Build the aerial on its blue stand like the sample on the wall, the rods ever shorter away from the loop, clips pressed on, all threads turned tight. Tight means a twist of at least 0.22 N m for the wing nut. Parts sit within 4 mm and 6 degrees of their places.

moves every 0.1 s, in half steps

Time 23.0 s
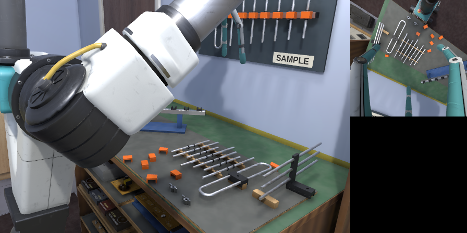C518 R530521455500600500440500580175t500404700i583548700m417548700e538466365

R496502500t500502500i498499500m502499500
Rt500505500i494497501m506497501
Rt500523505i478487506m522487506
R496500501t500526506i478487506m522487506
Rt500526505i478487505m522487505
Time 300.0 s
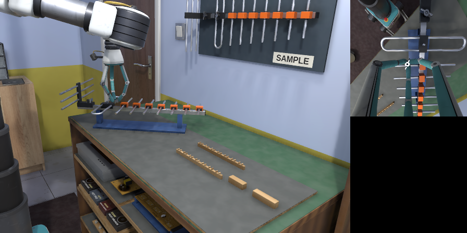C518 R439576538500600500562500579009t500488699i507503699m489505699e468504449

R445488595502494499500
R455492571
R471494546
hold
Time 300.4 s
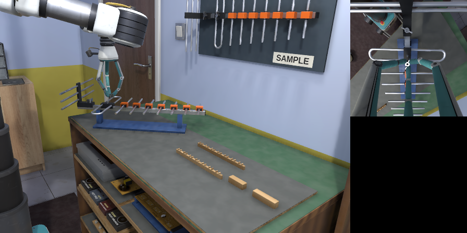C518 R432574550500600500560500580009t500488699i507503699m489505699e466504465

R494498507
R498500501
hold
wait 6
R497502499498500501500
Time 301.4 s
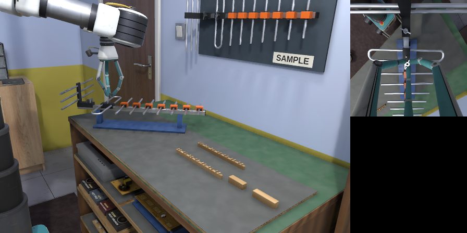C518 R432574551500600501560499580009t500488699i507503699m489505699e466504465

hold
hold
hold
R494504502
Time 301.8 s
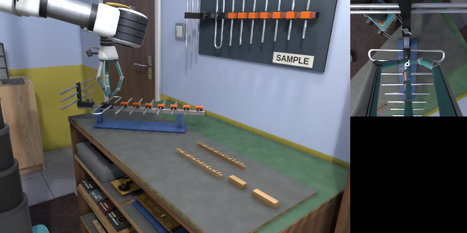C518 R431574550500600500560500580009t500488699i507503699m489505699e466504465

R492506501499500498500
R488508498
R486510497499498498500
R484510498499498498500
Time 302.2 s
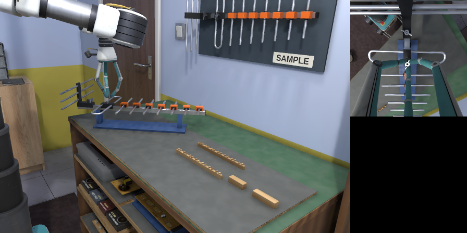C518 R430575550501600499560500580009t500488699i507503699m489505699e465505466

R485510500
R487510499497500497500
R489512500t500510497i495497499
R494512500
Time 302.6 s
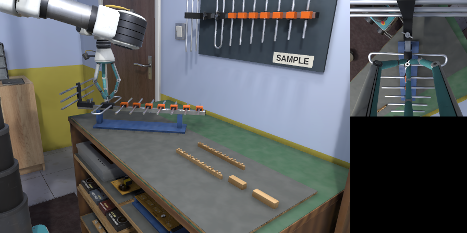C518 R428577550502600498559501580009t500488699i507503699m489506699e465506468

R496514500
R497514499
R497516499
R498516501i495495498m509490496
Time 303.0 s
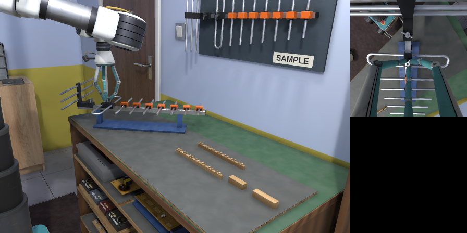C518 R428579550502600498559501580009t500488699i507504700m489506699e464507468

R498514501
hold
Ri494495497m510489495
Rt500512496i493494496m511488494
Rt500513496i491493496m513487494
R497504499t500512496i491493496m514487493
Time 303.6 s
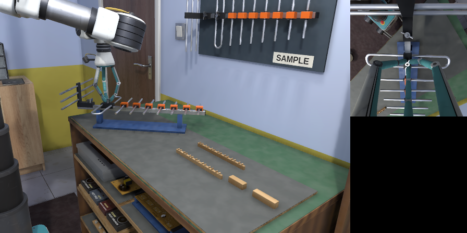C518 R428580550502600498559501580008t500488699i507503699m489505699e464508468

Rt500497499i503502499m497502499
hold
Ri503502499
Rt500496499i503501499m495501499
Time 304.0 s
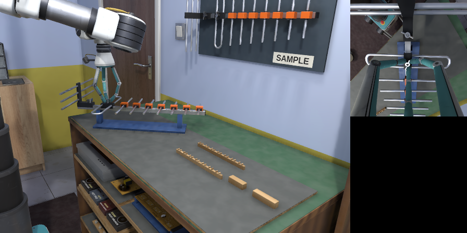C518 R428581550502600498559501580014t500485698i510505698m487507698e464508468

Rt500494500i505502500m494501500
Rt500493501i506503501m493501501
Rt500492501i506504501m491502502
Rt500493501i506504501m492504502
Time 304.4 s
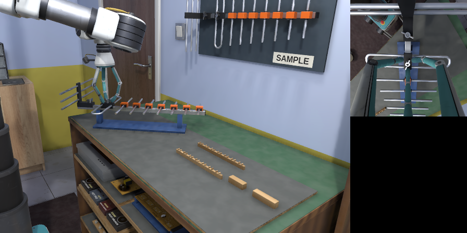C518 R428581550502600498559501580032t500476698i516508698m478509699e464508467

Rt500493501i506504501m494505501
Rt500493501i506504501m496505500
Rt500493501i506504501m496505500
Rt500494500i506504500m495504500
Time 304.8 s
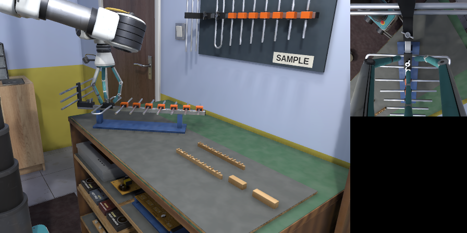C518 R428581550502600498559501580049t500467700i523513700m472516700e464508467

Rt500494500i506504500m495504500
Ri505503500
R503500507503500501500t500499500i506504500
R516494524503500503500t500496500i508505500m496502500
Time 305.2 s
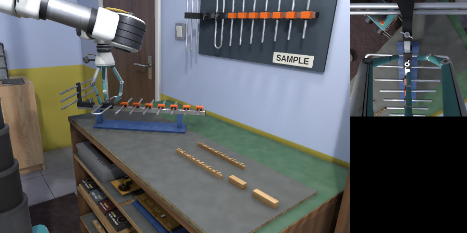C518 R429581550501600499559500580061t500462700i531518699m468519699e464508467

R521492537503500503500m496502500
R512494541i504502500
R499500537
R497500536
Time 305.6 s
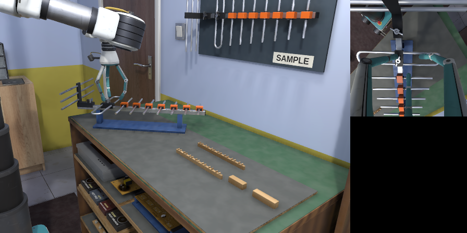C518 R431580557500600499559500580070t500458700i536520699m464521699e463507471

R504500533e495490521
R514500531
R524502523t500504500
R530502512t500505499
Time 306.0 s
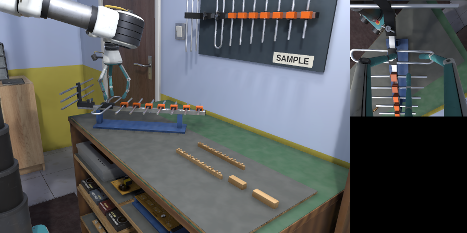C518 R434580562500600499559501580072t500455700i536520699m464521699e462506475

R533502498t500506499
R532502483t500506499
R523500472t500505500
R512502465
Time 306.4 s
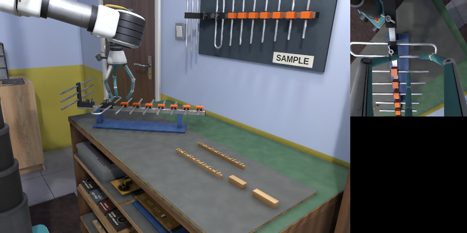C518 R439579559500600500560500580067t500463699i536520699m464521699e463505472

R498502462
R482502466t500497500
R471502475t500495500
R464502486500500500500t500494501
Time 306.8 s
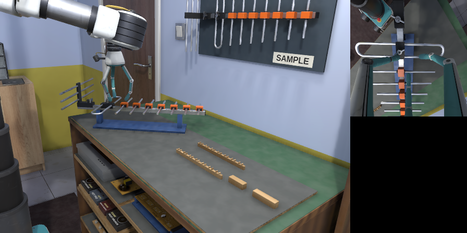C518 R437580554500600500560500580066t500465699i536520699m464521699e465506467

R461502498t500492501
R462502513t500492501
R467502526
R479502534t500495500
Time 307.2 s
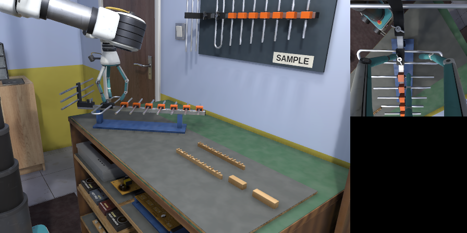C518 R432580556500600500559500580072t500456700i536520699m464521699e464507469

R491500538t500498500
R506500536t500501500
R518500529t500504500e500486515
R527500519t500506500
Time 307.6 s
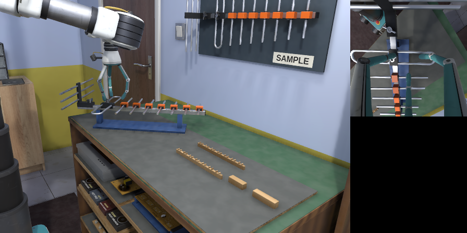C518 R433580561500600500559500580074t500452700i536520699m464521699e462507474

R533500508t500507500
R534500493t500509500
R531500481t500509499
R522502470t500507499
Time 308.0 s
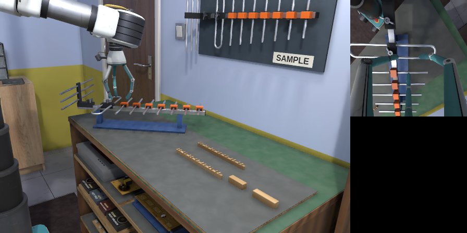C518 R439580560500600500560500580068t500462699i536520699m464521699e463505472

R507502463
R492502462t500499500
R478500470t500496500
R467502481t500494501
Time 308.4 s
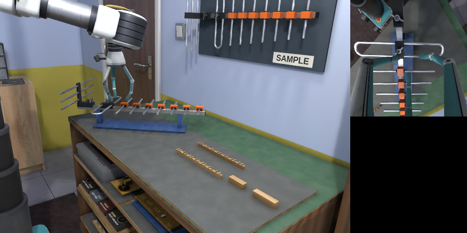C518 R438580554500600500560499580065t500465699i536520699m464521699e465506467

R461502494t500493501
R460502507t500492501
R464502518t500493500
R473502530t500494500
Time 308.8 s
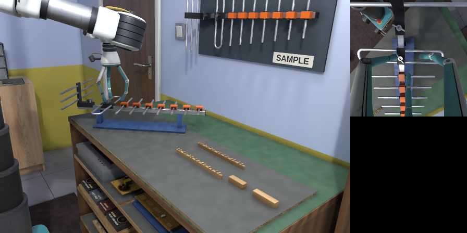C518 R433580555500600500559500580071t500457699i536520699m464521699e464507469

R484500536
R498500539
R512500536t500502500
R524500527t500505500
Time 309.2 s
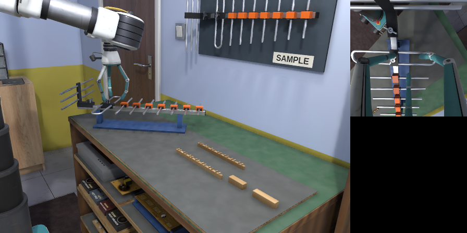C518 R433580561500600500559500581074t500451700i536520699m464521699e462507474

R529500514t500507500
R533500502t500508500
R532500488t500509500
R530502473t500508499
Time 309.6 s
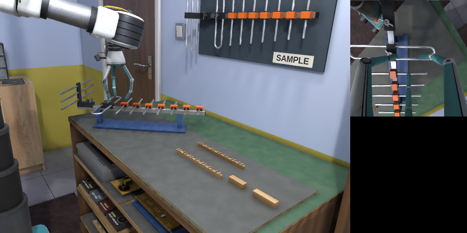C518 R438580561500600500560500580069t500460700i536520699m464521699e463506473

R517502466t500505499
R501502463e513492467
R485500467
R473500476t500496501
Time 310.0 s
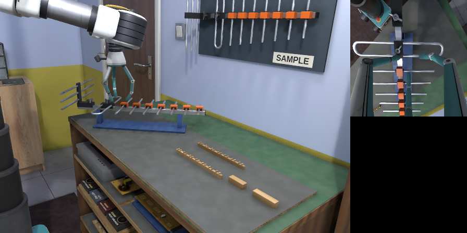C518 R438580555500600501560499580065t500466699i536520699m464521699e465505467

R464500486t500494501
R461502498t500492501
R459502512t500492501
R467502526t500493501
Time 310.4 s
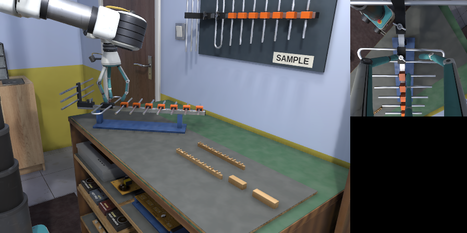C518 R434580554500600500560499580068t500461699i536520699m464521699e464506468

R477502535
R489502539
R506500536
R518500529t500503499
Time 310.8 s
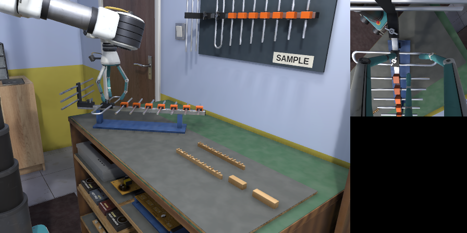C518 R432580560500600500559500581074t500452700i536520699m464521699e462507474

R527500519t500505499
R531500507t500507499
R530500499t500509499
R522500496t500509499
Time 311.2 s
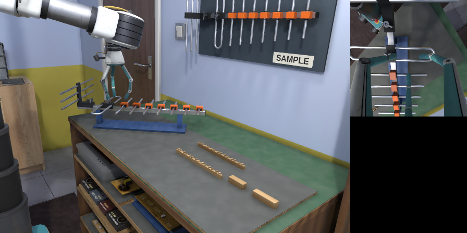C518 R437580562500600500560500580071t500457699i536520699m464521699e463506474

R513502495t500507499
Rt500504500
hold
hold
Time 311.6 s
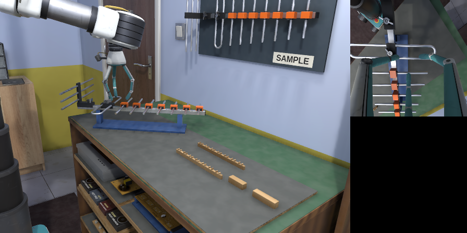C518 R438580561500600500560500580067t500462699i536520699m464521699e463506473

R501502497t500499500
R504502494t500498500
R505502490t500497500
R506502487
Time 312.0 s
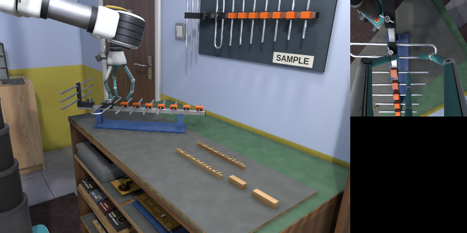C518 R438580560500600500560500580068t500461699i536520699m464521699e463506472

R503502486t500497501
R501502487t500497501
R499502486
R496502484t500497500
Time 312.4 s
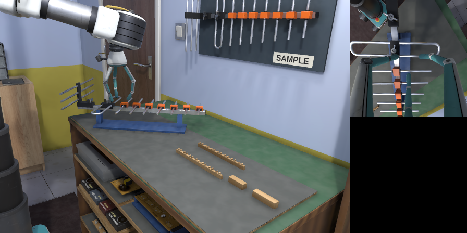C518 R439580558500600500560500580068t500460700i536520699m464521699e464506469

R494502485t500496500
R490500487
R489500487
R489500487t500495500
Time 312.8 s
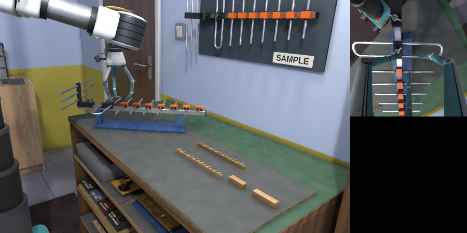C518 R439580555500600500560500580068t500461699i536520699m464521699e465506467

R487502488t500494500
R484502491
R481502495t500495501
R482500498
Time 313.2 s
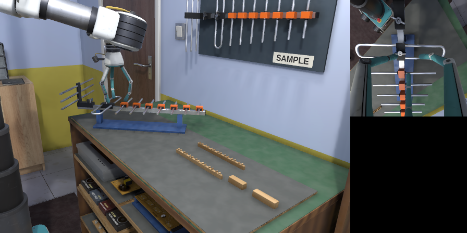C518 R437580554500600500560500580070t500458700i536520699m464521699e465507467

R481500501
R482500503
R482502503
R483502505t500498500
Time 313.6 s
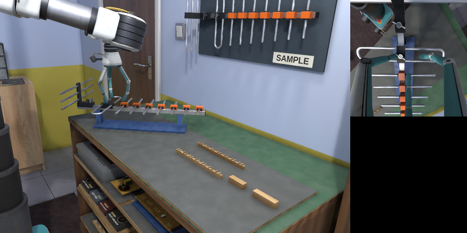C518 R434580554500600500559500580071t500457700i536520699m464521699e464507468

R483502507
R485500510
R485500512t500499500e498492512
R486500514
